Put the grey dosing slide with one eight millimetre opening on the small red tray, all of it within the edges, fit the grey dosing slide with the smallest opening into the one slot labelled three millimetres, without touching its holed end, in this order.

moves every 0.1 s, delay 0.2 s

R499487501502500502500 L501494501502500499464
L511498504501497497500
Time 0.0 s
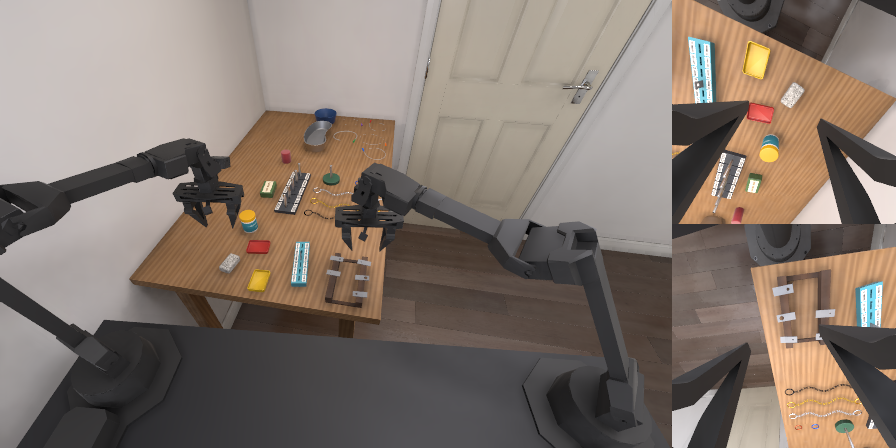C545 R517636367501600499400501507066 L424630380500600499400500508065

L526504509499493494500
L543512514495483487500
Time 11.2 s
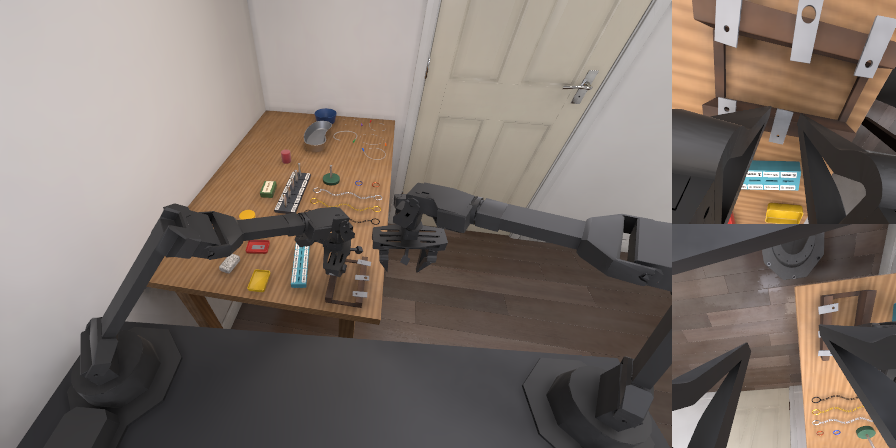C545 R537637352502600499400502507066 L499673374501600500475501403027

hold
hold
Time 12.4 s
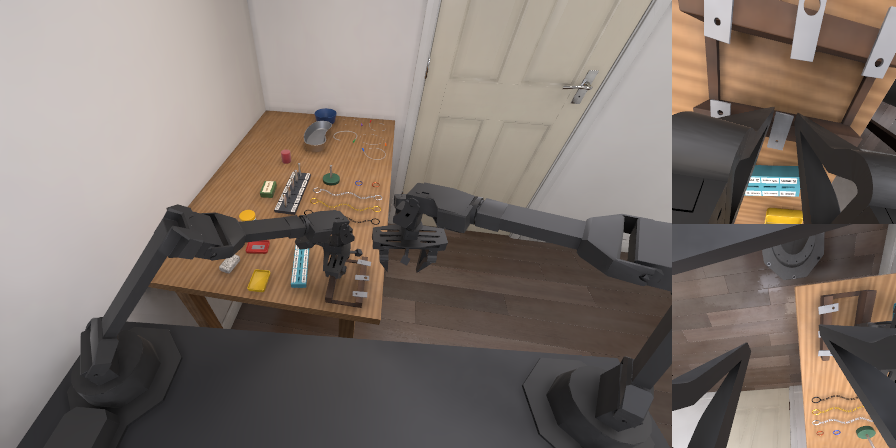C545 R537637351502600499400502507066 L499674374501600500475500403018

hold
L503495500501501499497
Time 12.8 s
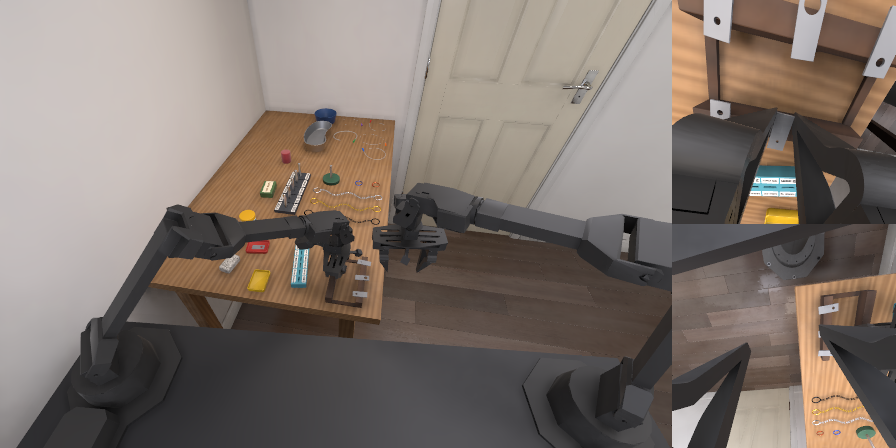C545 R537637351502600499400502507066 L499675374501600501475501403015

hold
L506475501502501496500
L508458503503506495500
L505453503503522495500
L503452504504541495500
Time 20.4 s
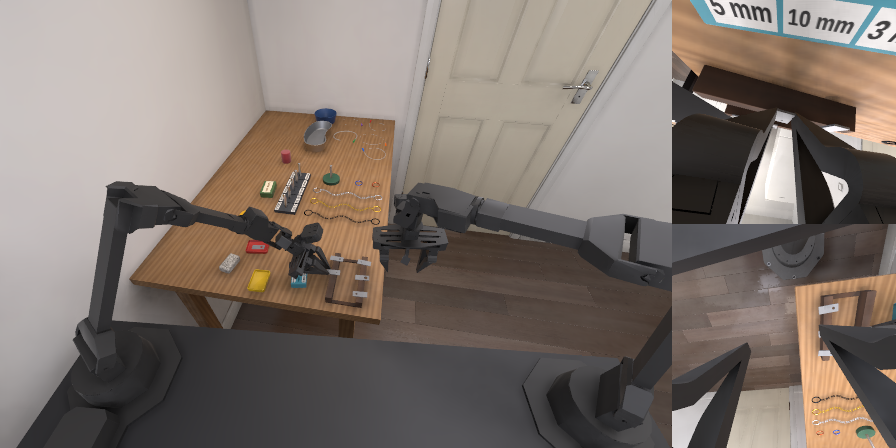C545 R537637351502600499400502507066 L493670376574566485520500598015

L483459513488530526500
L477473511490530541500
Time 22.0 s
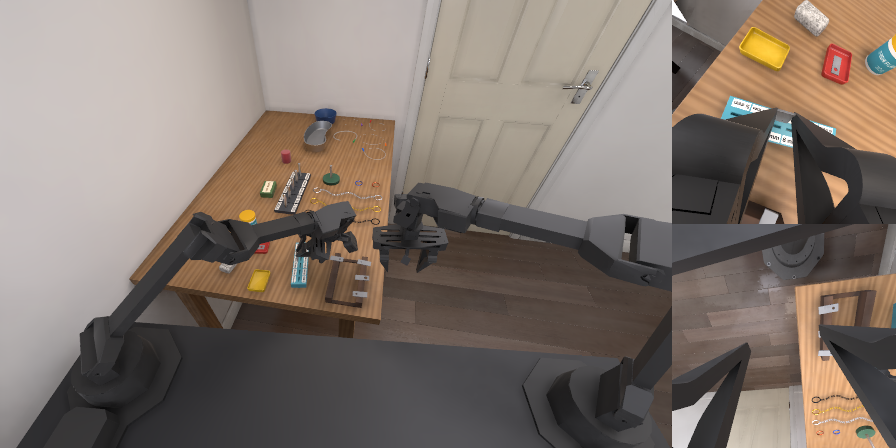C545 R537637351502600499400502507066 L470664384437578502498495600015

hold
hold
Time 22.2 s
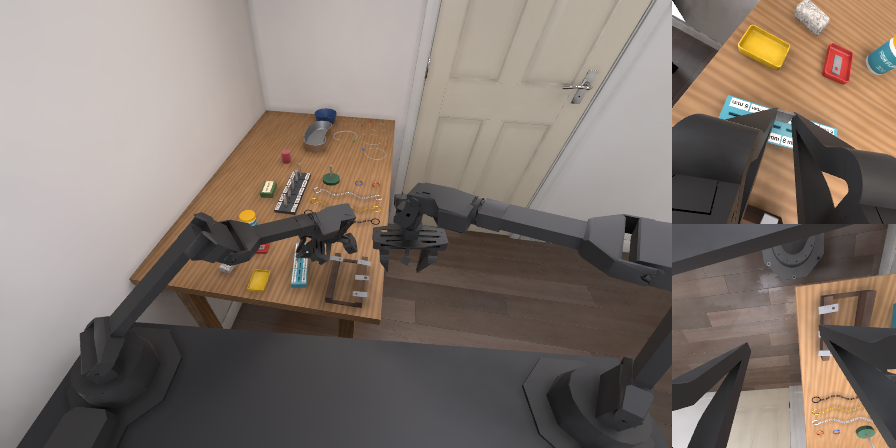C545 R537637351502600499400502507066 L469665384437578502498495600015

hold
hold
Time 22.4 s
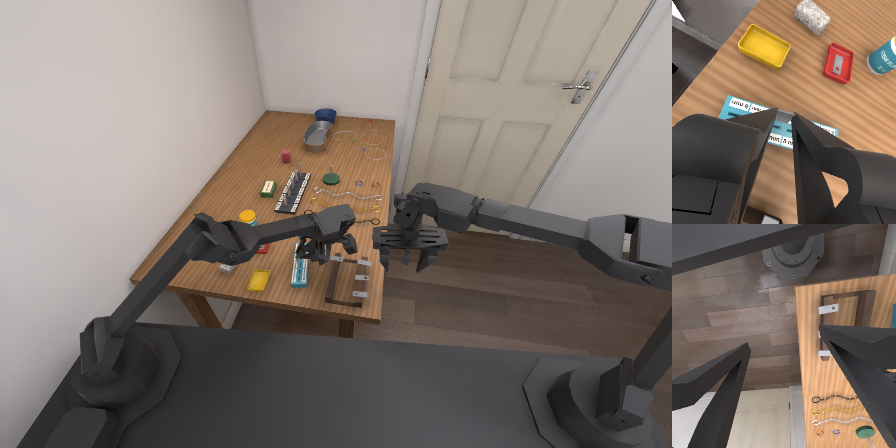C545 R537637351502600499400502507066 L469665384437578502498495600015

L503497500502500499500
L504498499
L506500499503499498500
L506501498
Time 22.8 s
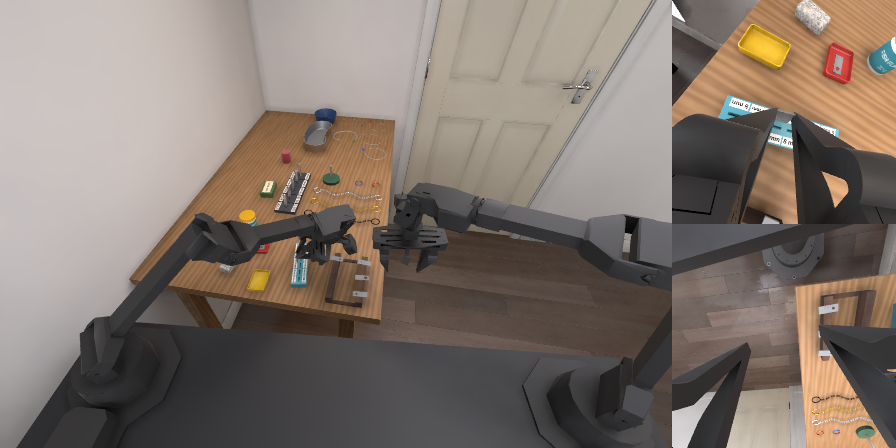C545 R537637351502600499400502507066 L470666384437578502497495600015

L506502498
L505502499
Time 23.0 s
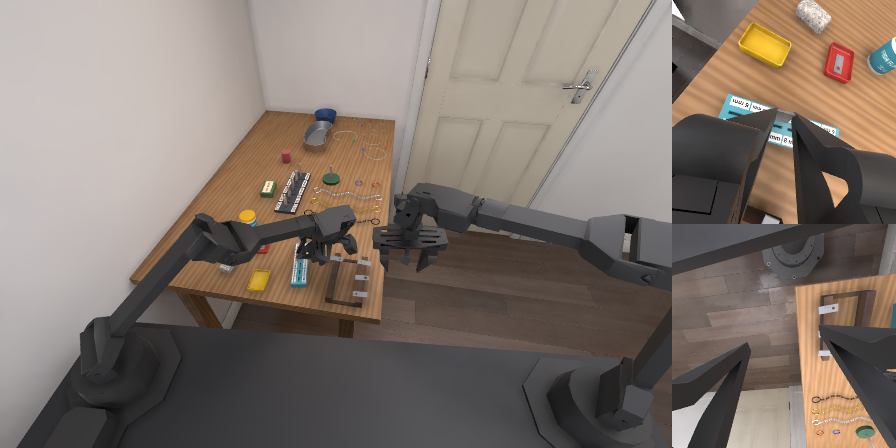C545 R537637351502600499400502507066 L470666384437578503497494600015

L504501499
hold
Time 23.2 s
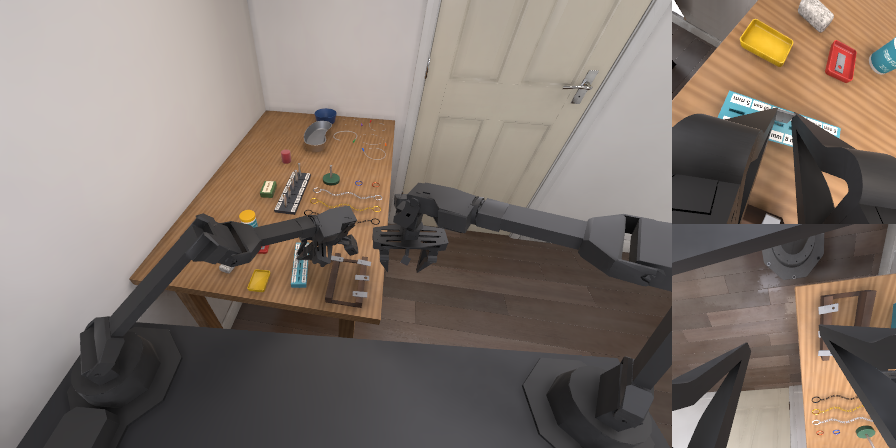C545 R537637351502600499400502507066 L470667384438578503496494600015

hold
hold
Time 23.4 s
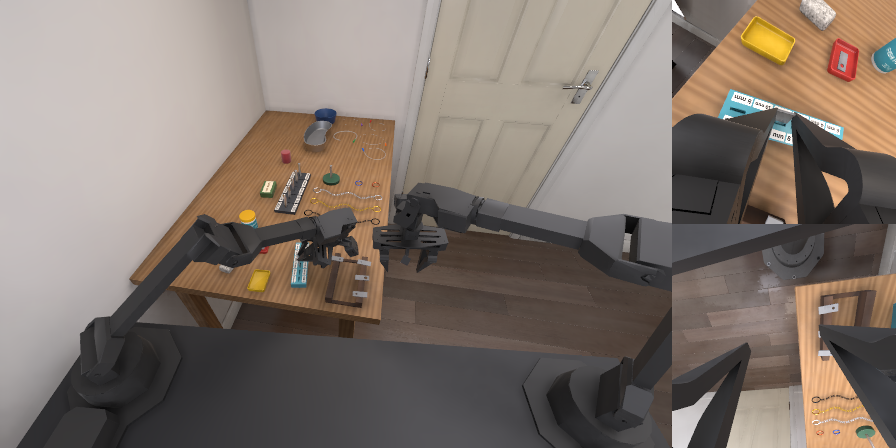C545 R537637351502600499400502507066 L471668383438578503496494600015

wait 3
L504496502501501499500
L505496504502502498500
L505498505
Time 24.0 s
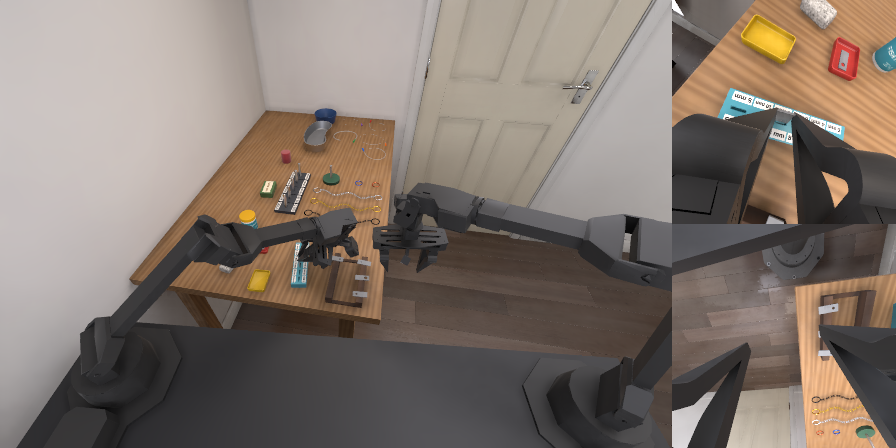C545 R537637351502600499400502507066 L471668383438578503496494600015

L505498505501501498500
L504498504
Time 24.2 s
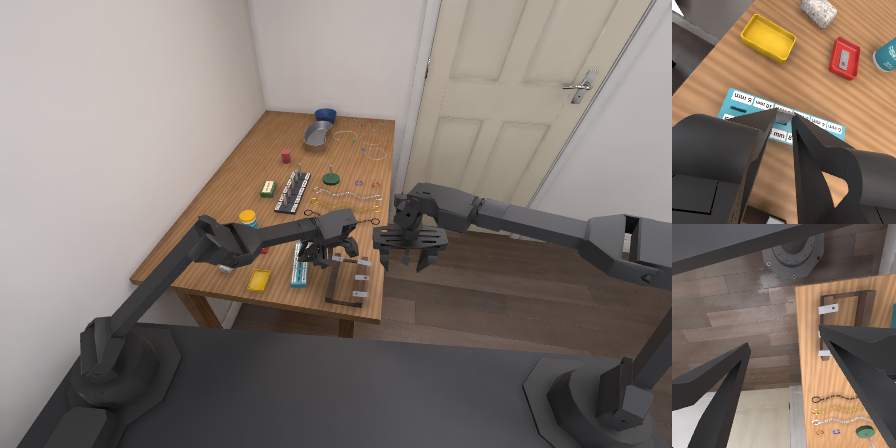C545 R537637351502600499400502507066 L471668384438578503497494600015

hold
L502496503501500498500
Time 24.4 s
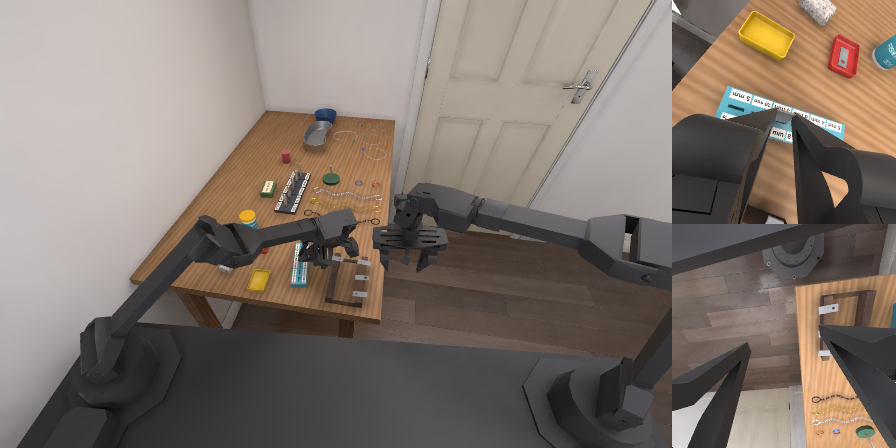C545 R537637351502600499400502507066 L471669384438578504498493600015

hold
hold
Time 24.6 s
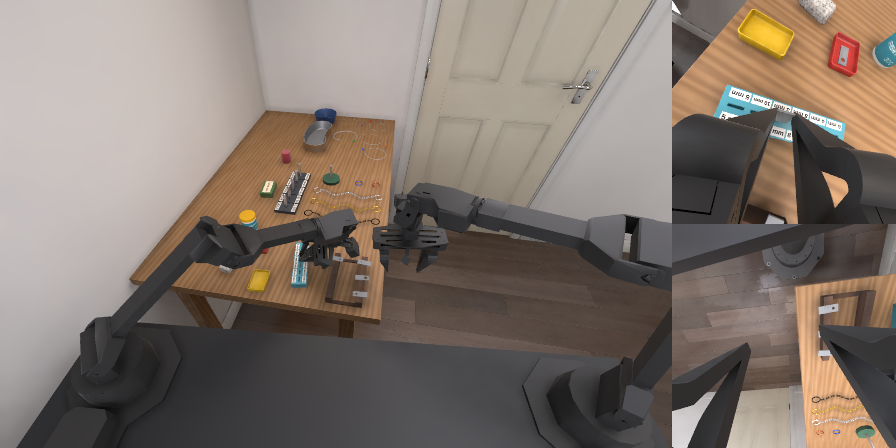C545 R537637351502600499400502507066 L471669384438578504498494600015

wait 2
L500496502501499499500
L499495502500499499500
hold
L499496501500499500500
L500496499
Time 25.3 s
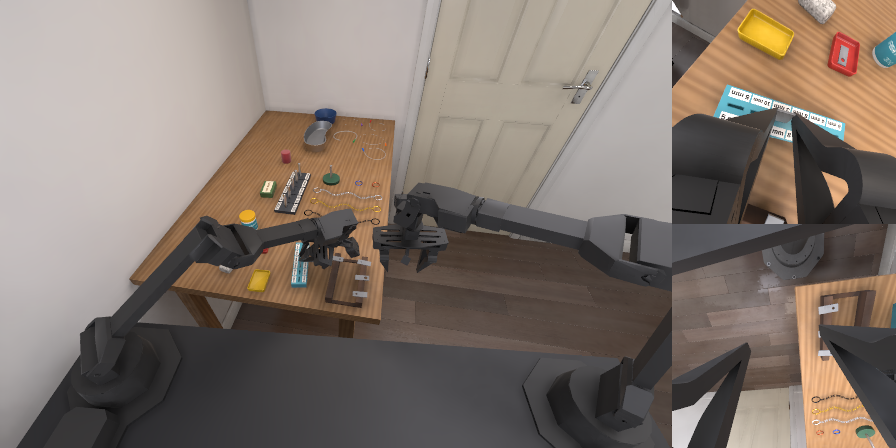C545 R537636351502600499400502507066 L471669384438578503498494600015

L502496496
L503496496500499500500
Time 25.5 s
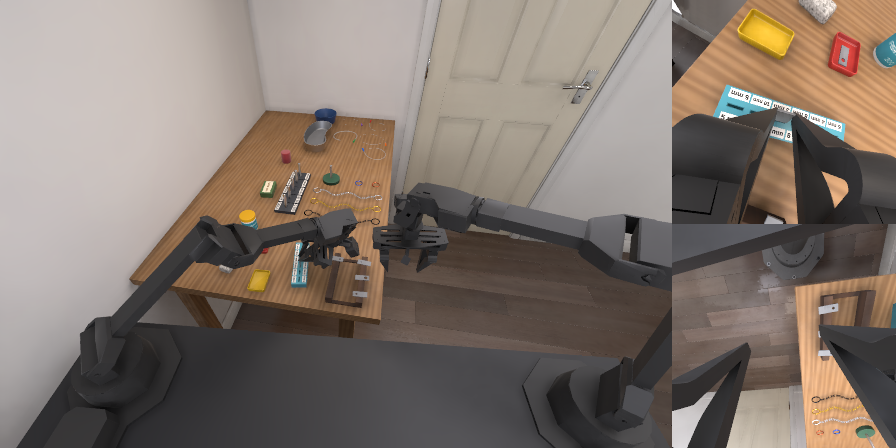C545 R537636351502600499400502507066 L471669384438578503497494600015

hold
L501497499499500500500
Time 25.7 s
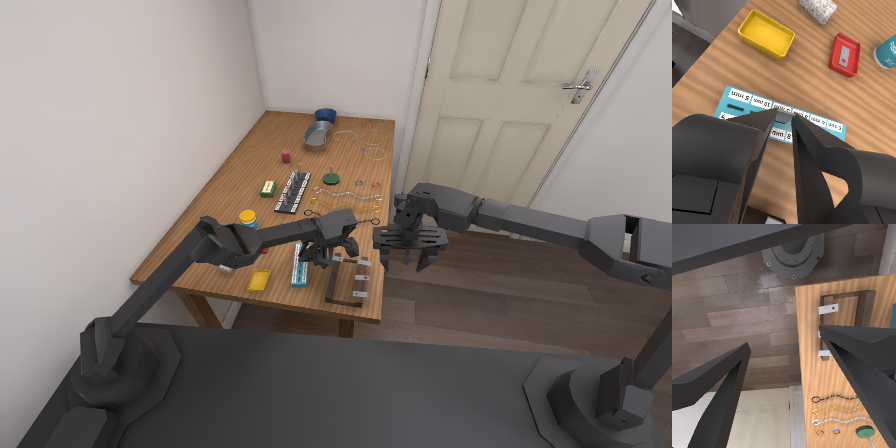C545 R537636351502600499400502507066 L471669384438578503497494600015

L501497502499500499500
hold
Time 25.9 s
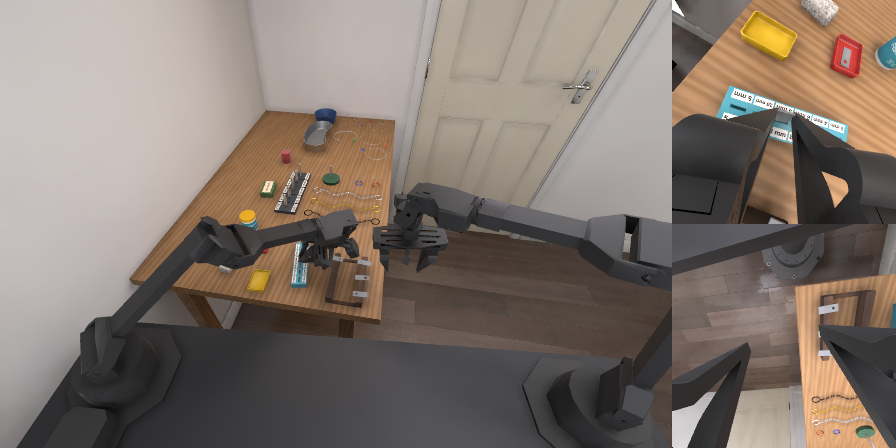C545 R537636351502600499400502507066 L471669383437578502497495600015

hold
L502495503500500498500
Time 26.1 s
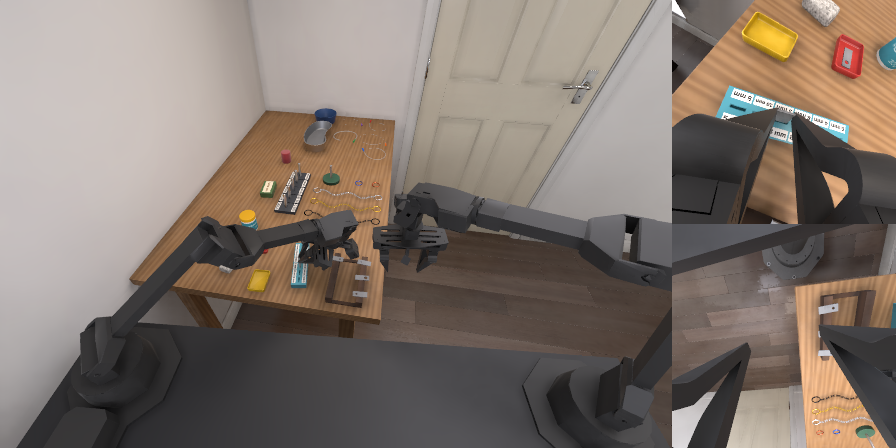C545 R537636351502600499400502507066 L471670383437578501497496600015

hold
hold
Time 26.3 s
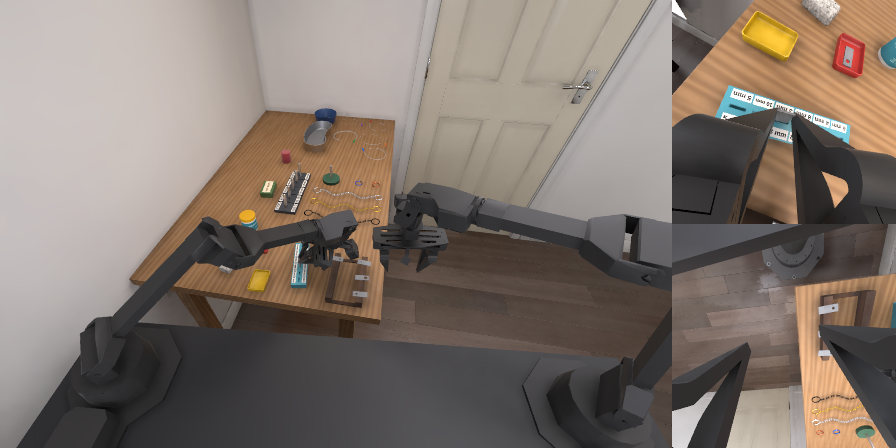C545 R537636351502600499400502507066 L471670383437578501497497600015

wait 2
L502497503500500499500
L502500503498500499500
L502502503497500500500
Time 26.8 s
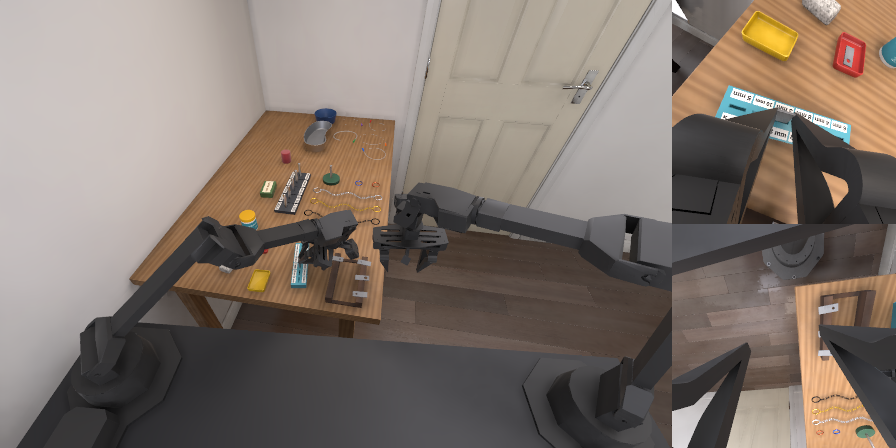C545 R537636351502600499400502507066 L471670383437578501497497600015

L502503504497500500500
hold
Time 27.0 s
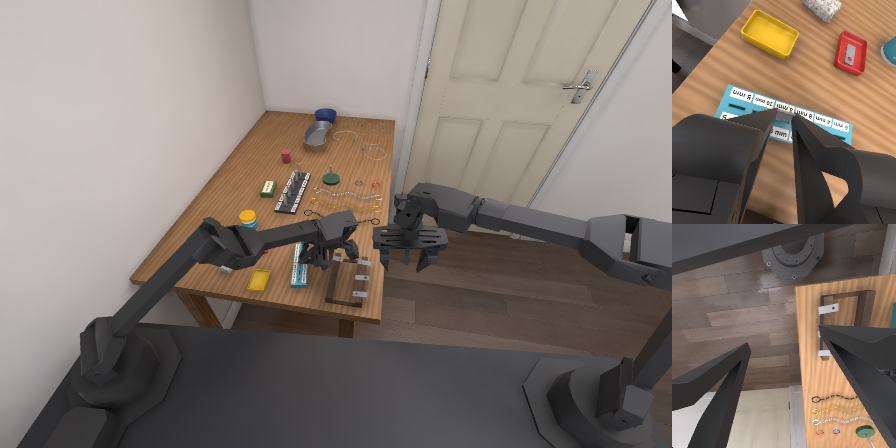C545 R537636351502600499400502507066 L471671383437577499497499600015

L501498503
L501496503500499499500
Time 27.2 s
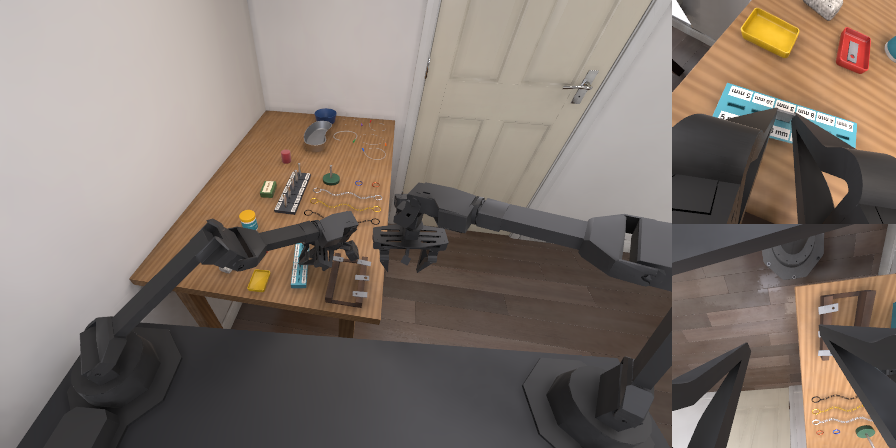C545 R537636351502600499400502507066 L471672383436577498498500600015

hold
hold
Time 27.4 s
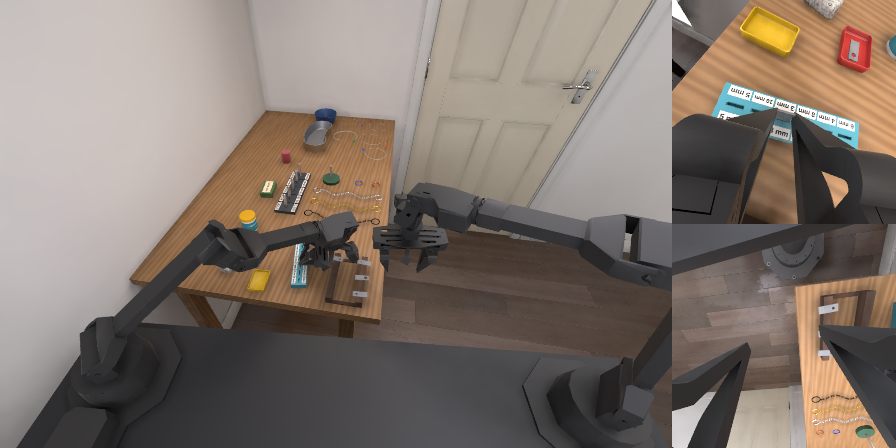C545 R537636351502600499400502507066 L471672383436577498498501600015

hold
hold
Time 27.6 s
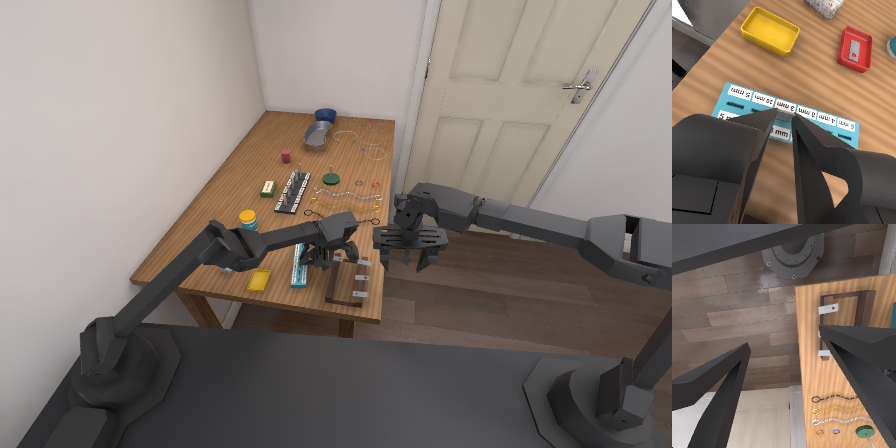C545 R537636351502600499400502507066 L471672384436577498497501600015

L501496502500500499515
hold
hold
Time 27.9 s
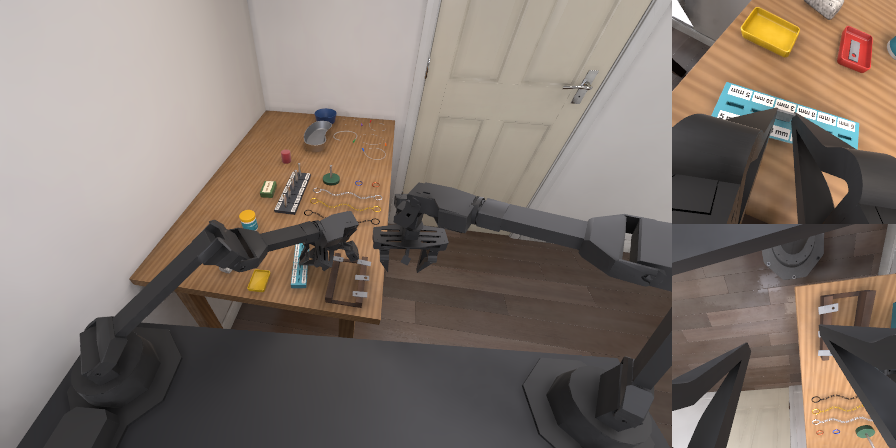C545 R537636351502600499400502507066 L471672384436577497497501600016

hold
L503483504502500498500
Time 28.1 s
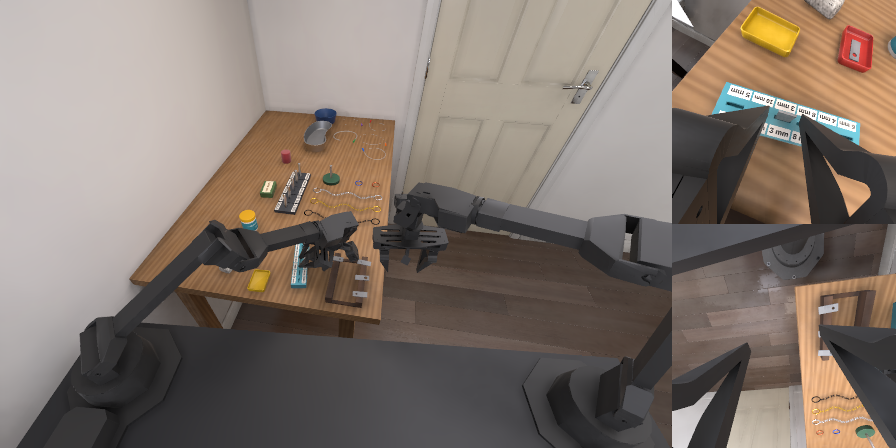C545 R537636351502600499400502507066 L471673383436577497498502600030

L506464505504500496500
L508452506
L510447504503500497500
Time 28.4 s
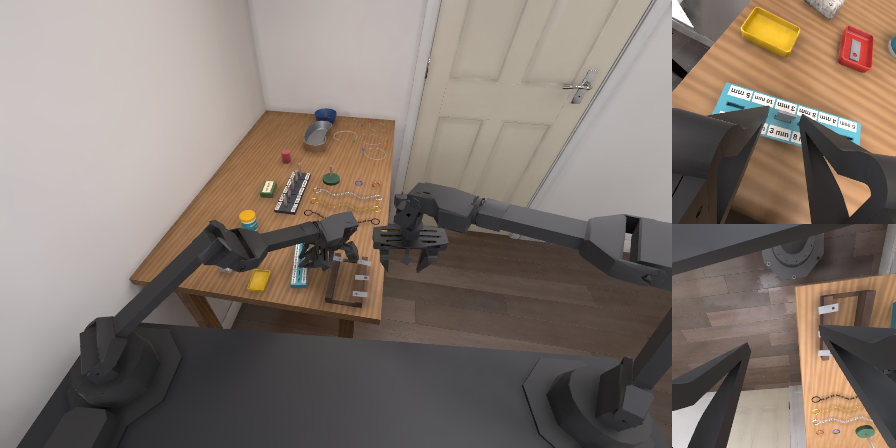C545 R537636351502600499400502507066 L471672383436577497498502600030

L514444503503501498500
L516445502
